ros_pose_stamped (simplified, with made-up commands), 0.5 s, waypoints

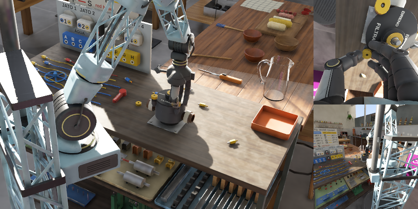R 563 140 974, 0 -1 -100, 73 68 0, 23, tips 0 -21 176, 30 15 177, 0 25 179, -30 17 177. Base. Camera -321 -1158 2010, 43 71 -56, 87 -50 4
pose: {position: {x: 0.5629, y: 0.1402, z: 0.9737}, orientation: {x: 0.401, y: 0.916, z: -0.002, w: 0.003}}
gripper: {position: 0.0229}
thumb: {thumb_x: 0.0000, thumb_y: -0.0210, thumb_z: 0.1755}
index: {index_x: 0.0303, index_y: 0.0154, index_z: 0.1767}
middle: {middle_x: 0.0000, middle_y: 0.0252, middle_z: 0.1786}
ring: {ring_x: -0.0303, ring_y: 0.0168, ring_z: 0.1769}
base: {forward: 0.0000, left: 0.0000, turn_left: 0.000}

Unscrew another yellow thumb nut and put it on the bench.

pose: {position: {x: 0.5652, y: 0.1385, z: 0.9736}, orientation: {x: -0.100, y: 0.995, z: 0.000, w: 0.000}}
gripper: {position: 0.0070}
thumb: {thumb_x: 0.0000, thumb_y: -0.0082, thumb_z: 0.1712}
index: {index_x: 0.0303, index_y: 0.0107, index_z: 0.1750}
middle: {middle_x: 0.0000, middle_y: 0.0109, middle_z: 0.1746}
ring: {ring_x: -0.0303, ring_y: 0.0121, ring_z: 0.1750}
